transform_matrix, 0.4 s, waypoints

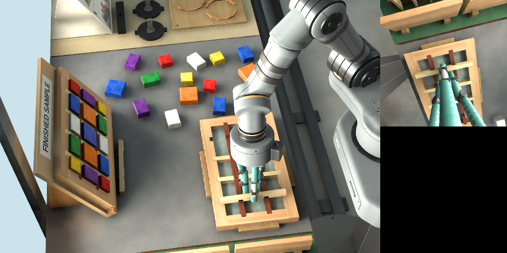R 372 30 43, -3 19 -98, 87 49 7, 20. Base. Camera 589 786 1351, -5 -60 -80, -99 12 -2
matrix: -0.497 0.867 -0.029 0.372 0.849 0.492 0.193 0.030 0.181 0.071 -0.981 0.043; gripper: 0.020
base: 0.000 0.000 0.000

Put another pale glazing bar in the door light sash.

matrix: -0.502 0.865 -0.003 0.372 0.850 0.494 0.183 0.025 0.160 0.089 -0.983 0.040; gripper: 0.009
